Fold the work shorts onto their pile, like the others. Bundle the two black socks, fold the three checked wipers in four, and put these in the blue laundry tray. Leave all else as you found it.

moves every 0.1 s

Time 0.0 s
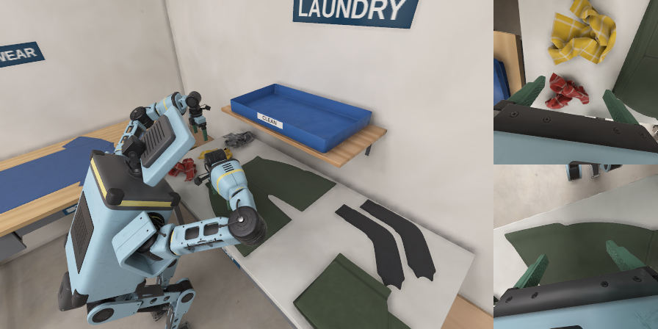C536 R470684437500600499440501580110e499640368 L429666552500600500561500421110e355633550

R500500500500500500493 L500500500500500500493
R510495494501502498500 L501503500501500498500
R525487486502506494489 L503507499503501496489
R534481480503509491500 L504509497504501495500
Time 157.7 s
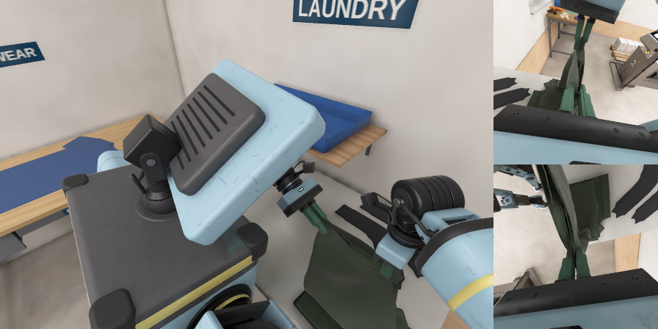C536 R573626319502600501576498565005e573578241 L550623346558547433424502435008e476636435

R478526480 L477526481499500501500
R480523482499500501500 L479523482500500501500
R487514489 L487514489500500501500
hold
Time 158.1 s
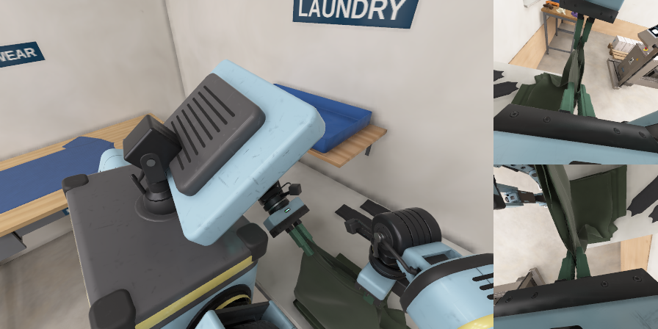C536 R565635312501600500576499565005e572584235 L541632339557547433424501435008e473643433

R500500500
L500500501
hold
hold
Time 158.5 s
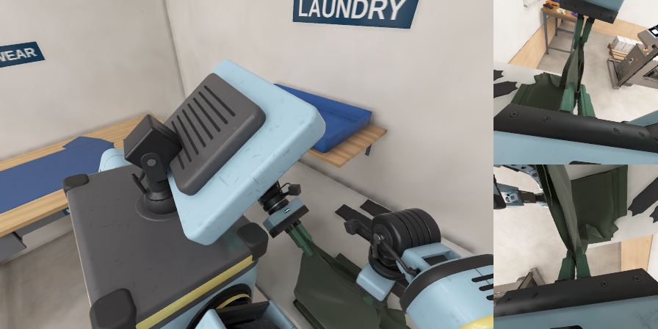C536 R565635312500600500576500565005e572584235 L541632339557547433424500435008e473643433

L500500500
hold
hold
hold
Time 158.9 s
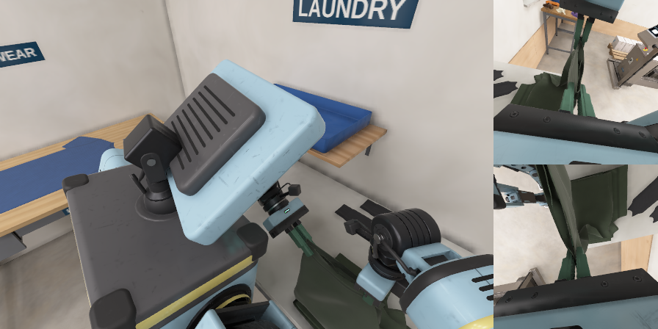C536 R565635312500600500576500565005e572584235 L541632339557547433424500435008e473643433

hold
hold
hold
hold
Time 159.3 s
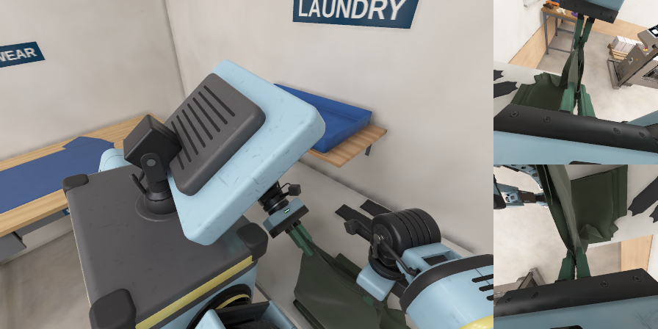C536 R565635312500600500576500565005e572584235 L541632339557547433424500435008e473643433

hold
hold
hold
R508511507498500503500 L509511508498500503500
R517523515495500505500 L517523515495500505500
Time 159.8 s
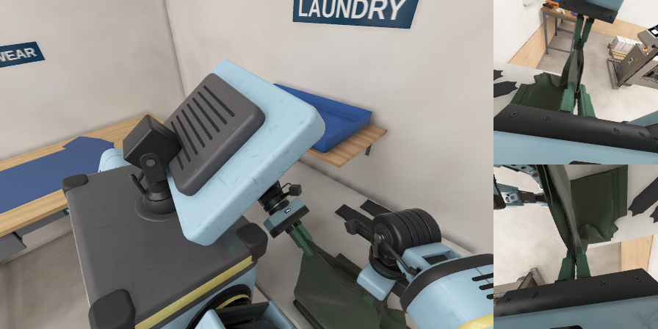C536 R566637313499600499576502565005e573584237 L542634340556547432424499435008e472644433

R521528519494500506500 L521528519494500506500
R520526519495500506500e511497526 L521527519494500506500
R519526517495500506500 L520527517495500506500
R519527516495500506500 L518528516495500506500
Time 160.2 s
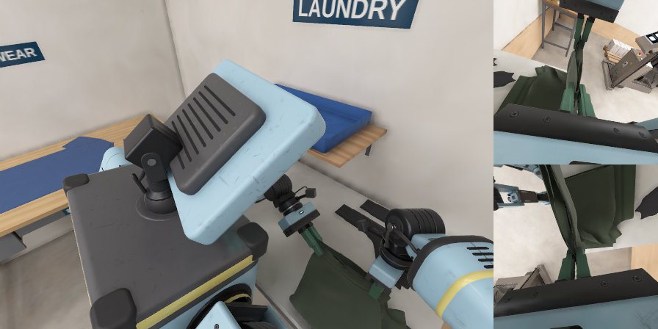C536 R575649320489599490575515564005e579583249 L552646348552546428424486436008e468648433

R519528516495501506500 L519528517495500506500
R519527517496501506500 L520527518495500506500
R518527517496500505500 L520527517495500506500
R518527517495499505500 L519528517495499505500
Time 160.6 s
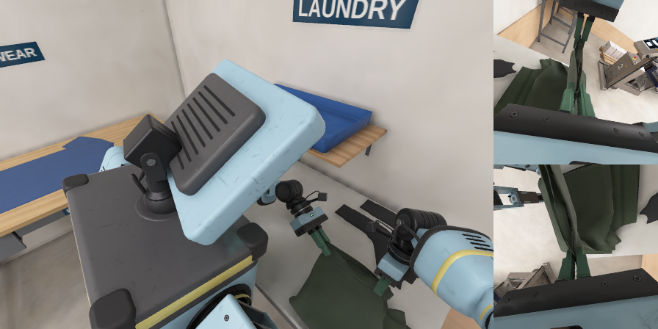C536 R583661327479596483574527562005e583588263 L560659355547545424426474438008e467652430

R518528517495500505500 L519528517495499505500
R518528517496500505500 L519528517496500505500
R518528516496500505500e502516535 L518529515496500506500
R517528516496500505500e500517537 L518529515496499506500
